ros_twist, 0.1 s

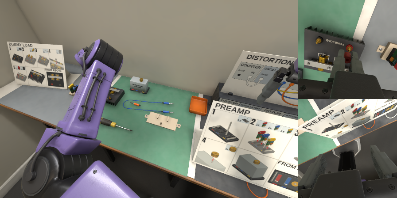R 477 -107 385, 0 0 -100, 0 -100 0, 94. L 408 651 99, 0 -1 -100, -36 93 0, 15. Base. Head 36 46. Camera 115 48 622, 56 41 -72, 59 -81 0

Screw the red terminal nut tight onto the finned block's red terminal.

right_twist: {linear: {x: 0.000, y: 0.000, z: 0.000}, angular: {x: 0.00, y: 0.00, z: 0.00}}
right_gripper: {position: 0.094}
left_twist: {linear: {x: 0.003, y: 0.008, z: -0.026}, angular: {x: 0.00, y: 0.04, z: 0.84}}
left_gripper: {position: 0.000}
cmd_vel: {linear: {x: 0.000, y: 0.000}, angular: {z: 0.00}}
head: {pan: 0.00, tilt: 0.00}
